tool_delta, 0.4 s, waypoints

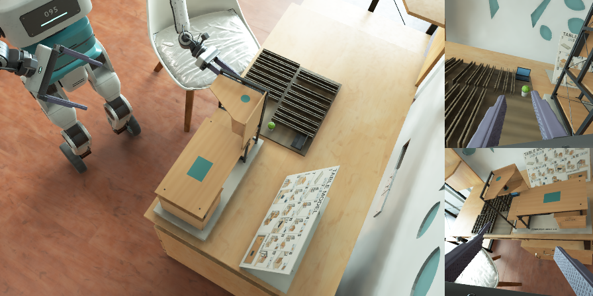R -370 954 719, 73 66 14, -34 54 -77, 128. L 92 1301 1030, 79 29 -53, -42 -36 -83, 45. Base. Camera 1457, 3 88 47, 100 -3 0

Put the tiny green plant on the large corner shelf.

R500500500 L483433518498483529500 B500500500
